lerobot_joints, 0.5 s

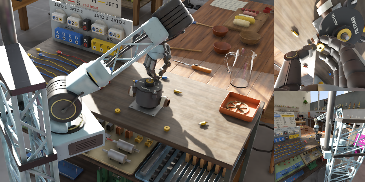R joints 21 51 65 106 -54 61 -109, 648 253 974, 0 -1 -100, -100 8 0, 21, tips 0 -20 176, 30 10 175, 0 25 179, -30 10 175. Torso joints 519. Base. Camera -321 -1158 2010, 43 71 -56, 87 -50 4
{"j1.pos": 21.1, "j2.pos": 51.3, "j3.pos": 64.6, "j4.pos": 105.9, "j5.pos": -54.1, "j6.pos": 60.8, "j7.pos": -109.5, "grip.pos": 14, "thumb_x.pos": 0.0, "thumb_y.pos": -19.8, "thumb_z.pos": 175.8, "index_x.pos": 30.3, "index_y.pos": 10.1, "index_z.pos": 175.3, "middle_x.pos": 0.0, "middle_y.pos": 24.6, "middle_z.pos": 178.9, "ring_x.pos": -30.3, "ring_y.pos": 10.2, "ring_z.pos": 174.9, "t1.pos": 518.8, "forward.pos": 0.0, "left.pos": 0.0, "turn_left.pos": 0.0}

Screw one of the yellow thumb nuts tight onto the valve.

{"j1.pos": 16.3, "j2.pos": 44.6, "j3.pos": 54.8, "j4.pos": 106.4, "j5.pos": -45.1, "j6.pos": 54.1, "j7.pos": -64.8, "grip.pos": 4, "thumb_x.pos": 0.0, "thumb_y.pos": -7.4, "thumb_z.pos": 170.9, "index_x.pos": 30.3, "index_y.pos": 9.6, "index_z.pos": 175.2, "middle_x.pos": 0.0, "middle_y.pos": 3.8, "middle_z.pos": 171.8, "ring_x.pos": -30.3, "ring_y.pos": 9.4, "ring_z.pos": 175.1, "t1.pos": 518.7, "forward.pos": 0.0, "left.pos": 0.1, "turn_left.pos": 0.0}
